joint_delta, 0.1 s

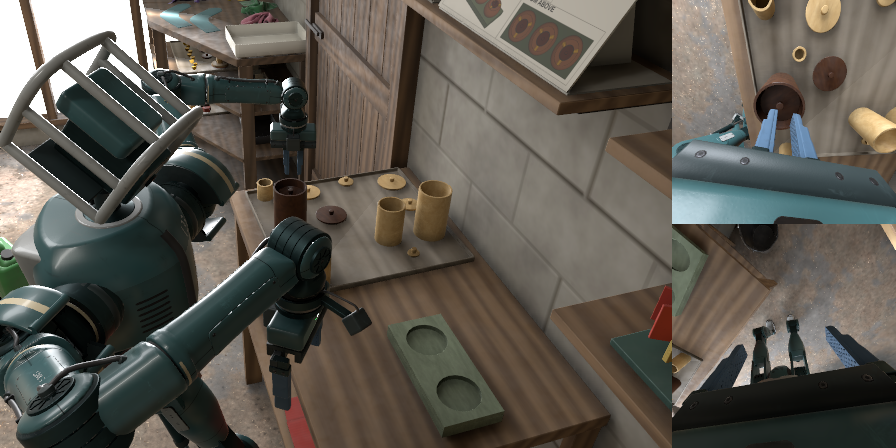R joints 125 35 -94 101 -59 100 -113, 397 -127 357, 0 0 -100, 0 -100 0, 110. L joints 70 136 -77 107 103 -85 83, 105 617 200, -1 1 -100, 94 35 -1, 20. Torso joints 418. Base. Camera 598 -679 1024, -22 78 -58, 95 30 4

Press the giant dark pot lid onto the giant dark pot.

R500499500499500500500500 L476425534396507478477504 B500500500
